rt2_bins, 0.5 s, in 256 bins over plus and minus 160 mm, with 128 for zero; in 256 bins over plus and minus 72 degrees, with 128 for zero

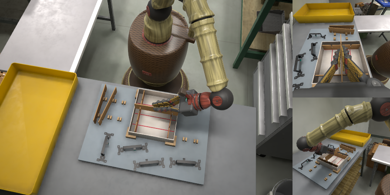R 569 190 949, 12 -79 -61, -98 -17 3, 2. Base. Camera 1030 310 1935, -44 -16 -88, -36 93 0

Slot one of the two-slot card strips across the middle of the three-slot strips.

0 127 125 109 129 126 128 255 128 128 128
